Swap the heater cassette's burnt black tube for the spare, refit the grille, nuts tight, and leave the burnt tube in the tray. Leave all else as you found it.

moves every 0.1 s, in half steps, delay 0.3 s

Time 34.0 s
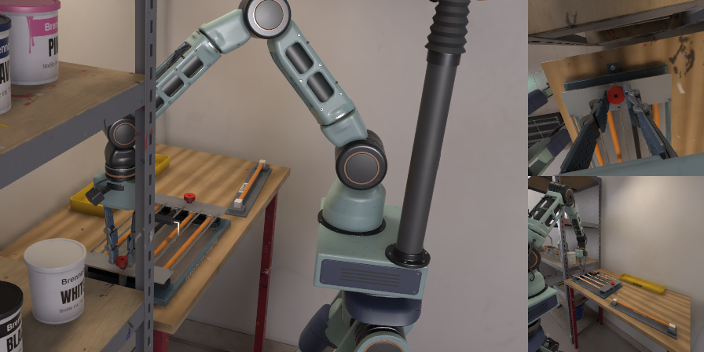C523 R440678557500600501401500512027e505554581

R498500497497398499500
R498500497498400501500
R498500497498396501500
R498498497498404501500
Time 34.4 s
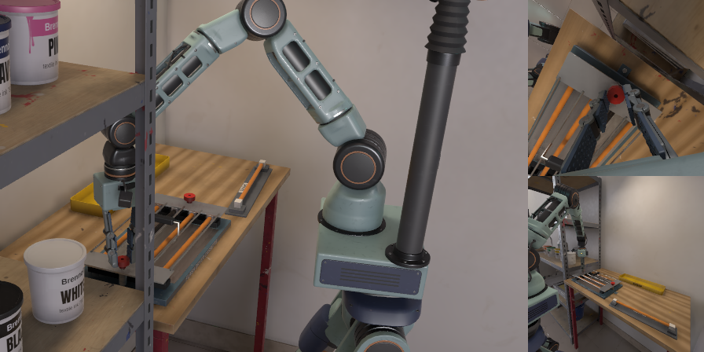C523 R440678557500600501420501440027e503556588

R498492497498440501500
R498488497
R498490497
hold
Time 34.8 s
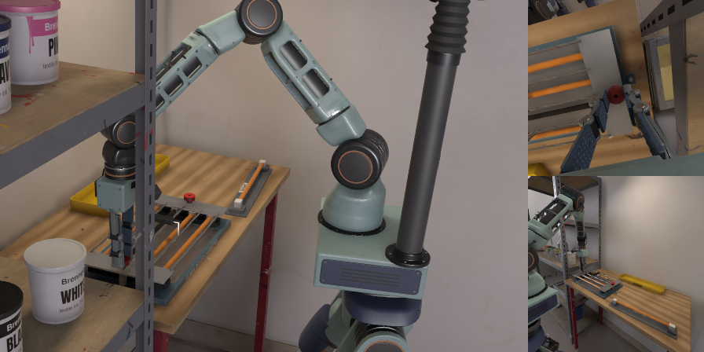C523 R440677557500600501479501402027e501559595

hold
R494478501498516501500
R485460511498532501500
R464468534500538500500
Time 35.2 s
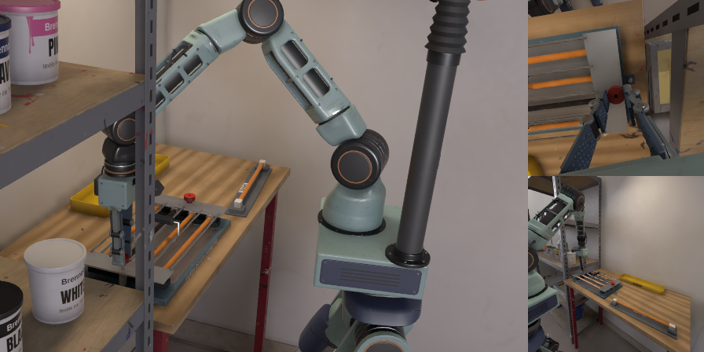C523 R440676556500600501482501402027e502559595

R444486555502540499500
R433498564499540498500
R433500564500540500500
R434502566501538502500
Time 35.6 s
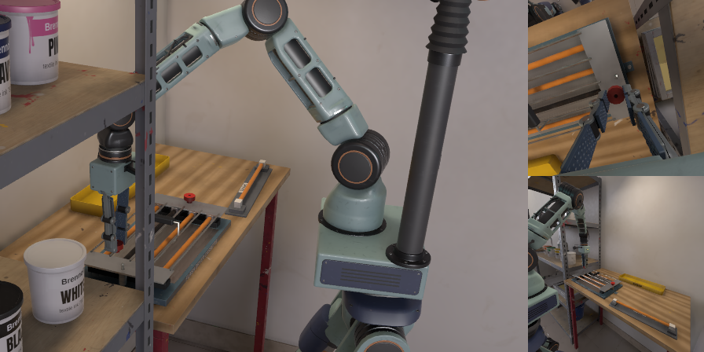C523 R434670561500600500461500408027e503557596

R435504563501536502500
R435510560501538502500
R440522556501538502500
R454548545501538502500
